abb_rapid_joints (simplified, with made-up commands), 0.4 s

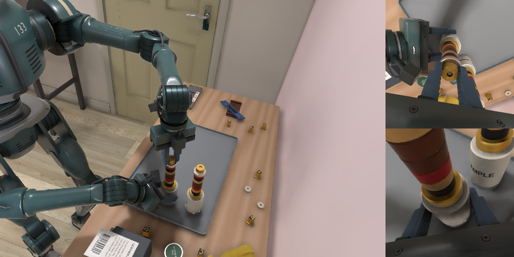R joints 41 4 -55 63 -118 38 -34, 557 119 50, 35 73 -59, 90 -43 0, 53. L joints 86 23 -84 71 -95 92 -164, 557 120 211, 0 0 -100, 53 85 0, 23. Torso joints 414. Base. Camera 804 -300 758, -31 69 -66, 86 49 10
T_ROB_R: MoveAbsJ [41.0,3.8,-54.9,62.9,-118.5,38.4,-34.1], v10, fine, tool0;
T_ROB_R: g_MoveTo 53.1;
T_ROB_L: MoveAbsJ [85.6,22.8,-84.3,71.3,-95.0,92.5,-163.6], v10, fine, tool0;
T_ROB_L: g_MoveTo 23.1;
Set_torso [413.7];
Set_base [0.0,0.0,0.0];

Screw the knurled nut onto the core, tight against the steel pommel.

T_ROB_R: g_MoveTo 45.0;
T_ROB_L: MoveAbsJ [85.5,22.8,-84.1,71.4,-95.2,92.6,-153.3], v10, fine, tool0;
T_ROB_L: g_MoveTo 38.1;
